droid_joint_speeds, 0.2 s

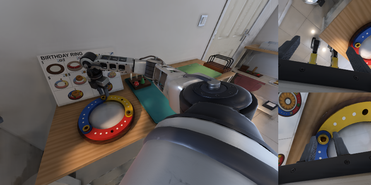R joints 72 46 -69 86 -108 99 -64, 508 -290 73, 3 -10 -99, -99 -17 -1, 38. L joints 105 25 -86 86 -77 101 -118, 465 91 235, 0 0 -100, 0 -100 0, 110. Torso joints 354. Base. Head -54 40. Camera 90 -69 437, 45 -62 -64, -81 -58 0

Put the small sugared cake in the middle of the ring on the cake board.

[-0.04, 0.58, 0.17, 0.24, 0.18, 0.02, 0.06, 0.40, 0.00, 0.01, 0.00, 0.00, 0.00, 0.00, 0.00, 0.00, 0.000, 0.000, 0.000, 0.00, 0.00, 0.00]
